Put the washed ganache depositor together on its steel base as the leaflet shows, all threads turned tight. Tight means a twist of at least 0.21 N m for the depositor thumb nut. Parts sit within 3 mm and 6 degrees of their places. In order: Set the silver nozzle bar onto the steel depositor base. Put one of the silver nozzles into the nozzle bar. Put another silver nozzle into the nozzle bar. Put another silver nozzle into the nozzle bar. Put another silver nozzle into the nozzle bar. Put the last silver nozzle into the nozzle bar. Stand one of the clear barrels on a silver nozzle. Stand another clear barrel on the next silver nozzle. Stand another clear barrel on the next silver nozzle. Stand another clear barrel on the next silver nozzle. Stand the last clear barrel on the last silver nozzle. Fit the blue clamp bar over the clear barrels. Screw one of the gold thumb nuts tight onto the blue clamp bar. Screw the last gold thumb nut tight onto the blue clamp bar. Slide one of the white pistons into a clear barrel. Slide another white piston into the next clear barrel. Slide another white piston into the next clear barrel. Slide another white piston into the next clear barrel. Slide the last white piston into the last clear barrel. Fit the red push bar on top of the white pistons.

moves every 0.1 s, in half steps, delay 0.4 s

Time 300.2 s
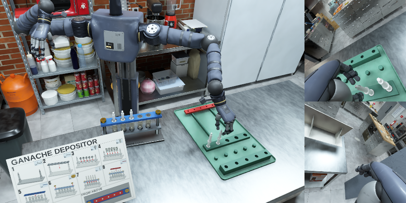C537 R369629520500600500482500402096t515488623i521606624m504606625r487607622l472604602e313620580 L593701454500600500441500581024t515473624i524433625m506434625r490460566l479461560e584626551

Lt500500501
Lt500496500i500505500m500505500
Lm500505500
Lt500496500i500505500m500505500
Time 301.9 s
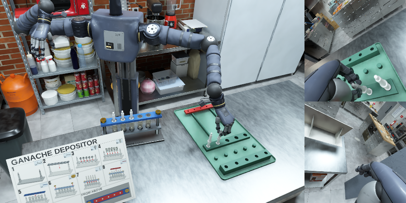C537 R369629520500600500482500402096t515488623i521606624m504606625r487607622l472604602e313620580 L593705454500600500441500581004t515464624i523444625m507444625r490460562l479460556e584627550

L500438500
L500412502r500499498l500499498
L496396502
L488392501500504500500
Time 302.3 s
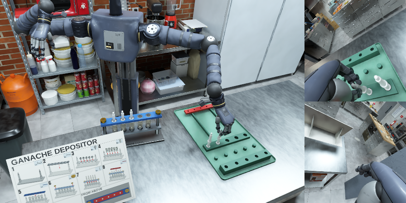C537 R369629520500600500482500402096t515488623i521606624m504606625r487607622l472604602e313620580 L593703454500600500441500581004t515464624i523444625m506445625r490460559l479460553e584627550

L472398503500510500500r499498499
L448412507500518500500
L423430510500526500500
L407446511500530500500
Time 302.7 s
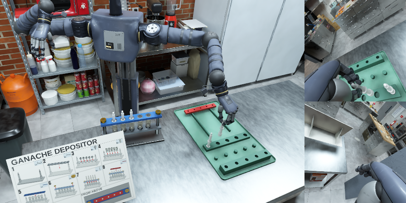C537 R369629520500600500482500402096t515488623i521606624m504606625r487607622l472604602e313620580 L592683455500600499442500581004t515464624i523444625m506445625r491459557l478459551e585623554

L397458513500534500500
L395464513498536500500
L395466513498534500500
L395466513498534500500
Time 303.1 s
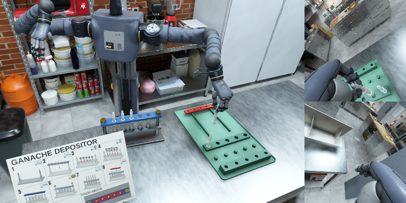C537 R369629520500600500482500402096t515488623i521606624m504606625r487607622l472604602e313620580 L579665456500600499455501589004t515464624i523444625m506445625r490457556l478459551e586620558

L397466513498534500500
L395468513500536502500
L393470515500536502500
L393476515500534500500
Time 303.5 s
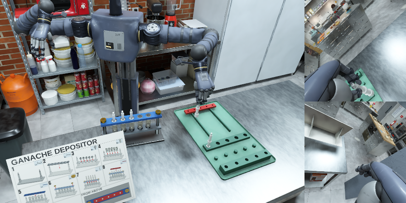C537 R369629520500600500482500402096t515488623i521606624m504606625r487607622l472604602e313620580 L556657459501600497480503598004t515464624i523444625m506445625r490457556l478459551e586619557

L393482513500534500500e485516445
L391488513500536502500e479512443
L391492513500536502500
L391496513500534500500
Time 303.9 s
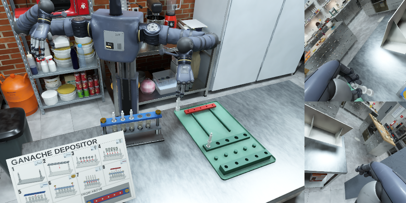C537 R369629520500600500482500402096t515488623i521606624m504606625r487607622l472604602e313620580 L532650462500600496506504600004t515464624i523444625m506445625r490457556l478459551e584622551

L393502513500532500500
L407526511500528502500
L429550509500522502500
L464562506500514500500
